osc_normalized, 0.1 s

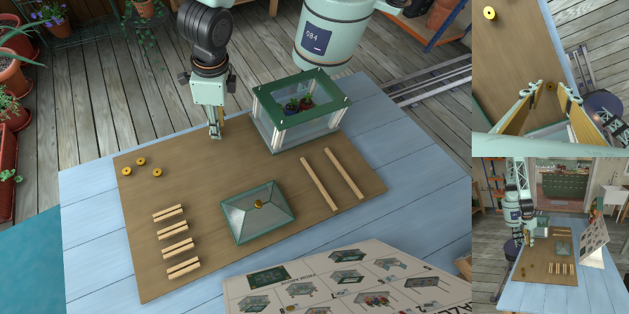R 781 29 56, 0 0 -100, -82 -57 0, 42. Base. Camera 1098 393 680, -37 -34 -86, -66 75 -1

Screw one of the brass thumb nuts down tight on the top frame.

[0.001, 0.001, -0.027, 0.000, 0.000, 0.000, 0.53, 0.000, 0.000, 0.000]
